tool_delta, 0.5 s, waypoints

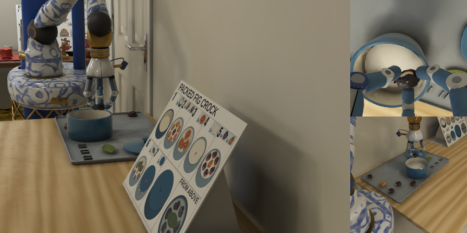R -226 428 1778, 0 100 0, 18 0 -98, 25, tips 0 -20 146, 17 10 146, -18 10 147. Base. Camera 1341, 0 25 97, 100 -1 0

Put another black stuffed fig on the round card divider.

R465483519501500415485t500505498i495497497m506496498 B500500500
